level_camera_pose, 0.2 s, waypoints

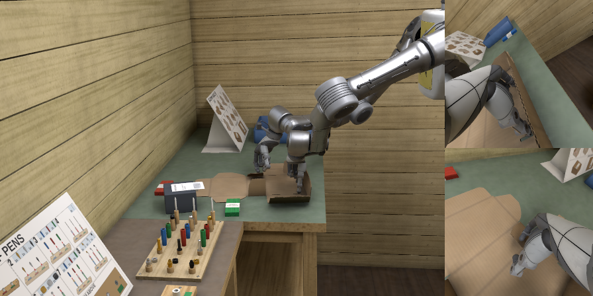R 121 675 1997, -11 90 -41, -38 35 86, 23, tips 15 24 122, 17 78 124, 7 47 80, -11 44 71. L 260 705 1911, 0 100 2, -2 2 -100, 68, tips 9 7 133, 17 -105 136, 6 -47 80, -11 -43 72. Base. Camera 720, -1 27 96, 100 5 0
R530669749489590459462535586023t500500500i500500500m500500500r500500500 L565676728500600502498502400068t500500500i500500500m500500500r500500500 B500500500

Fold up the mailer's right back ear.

R530673747488591459462534586023 L565679727500600500498500400066t500499501i501498499
